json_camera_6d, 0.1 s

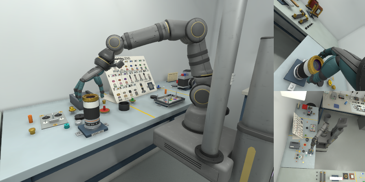R -173 21 558, -1 96 29, -89 12 -44, 69, tips 13 -2 104, 20 80 105, 6 80 105. Base. Camera 314, 2 -96 -27
{"arm": {"position": [-0.173, 0.021, 0.558], "rotation": [0.460, 0.258, -0.849, -0.888, 0.122, -0.444], "gripper": 0.069, "thumb": [0.013, -0.002, 0.104], "index": [0.020, 0.080, 0.105], "middle": [0.006, 0.080, 0.105]}, "base": [0.000, 0.000, 0.000]}

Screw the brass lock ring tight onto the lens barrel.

{"arm": {"position": [-0.175, 0.020, 0.557], "rotation": [0.869, 0.149, -0.471, -0.494, 0.233, -0.838], "gripper": 0.070, "thumb": [0.012, -0.003, 0.104], "index": [0.020, 0.081, 0.105], "middle": [0.006, 0.081, 0.105]}, "base": [0.000, 0.000, 0.000]}
